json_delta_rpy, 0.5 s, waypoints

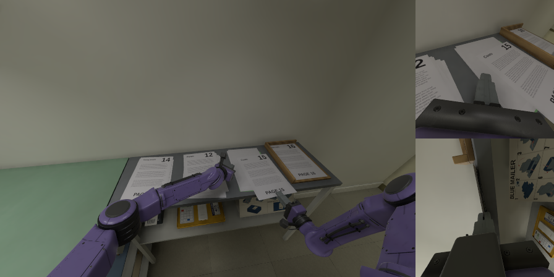R 470 -421 877, 99 10 -13, -13 -2 -99, 2. L 632 -220 931, 62 -64 -46, -72 -69 0, 0. Base. Camera 137 -13 1511, 80 -12 -59, -15 -99 0

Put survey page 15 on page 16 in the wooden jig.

{"right": {"position": {"x": 72.2, "y": -18.6, "z": 187.8}, "rotation": {"roll": 0.3, "pitch": -1.3, "yaw": 1.5}, "grip": 0.00}, "left": {"position": {"x": -0.2, "y": 0.0, "z": 0.1}}}
